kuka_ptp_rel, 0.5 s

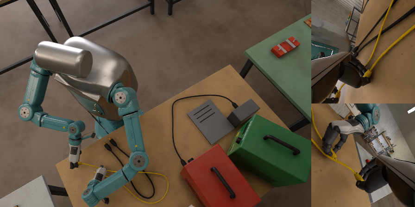R joints 70 0 -93 105 9 -93 74, 440 106 64, 30 -6 -95, 88 40 25, 12, tips 15 33 123, 22 61 125, 4 60 125. L joints 67 44 -70 77 109 -102 -144, 430 241 17, 1 -35 -94, 98 18 -5, 11, tips 15 -33 125, 20 -60 126, 5 -59 126. Torso joints 267. Base. Camera 417 608 1334, -36 -21 -91, -48 88 -1

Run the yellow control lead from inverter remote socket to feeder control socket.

R: PTP_REL {A1 4.25, A2 0.46, A3 3.62, A4 5.41, A5 4.44, A6 -3.83, A7 -5.65}
R: GRIP(0.0)
L: PTP_REL {A1 2.31, A2 3.13, A3 2.93, A4 4.83, A5 3.15, A6 -1.86, A7 5.40}
L: GRIP(0.0)
L: SET_thumb({thumb_x 0.0, thumb_y 5.9, thumb_z 2.0})
L: SET_index({index_x 0.6, index_y -3.3, index_z 1.8})
L: SET_middle({middle_x 0.1, middle_y -1.9, middle_z 0.7})
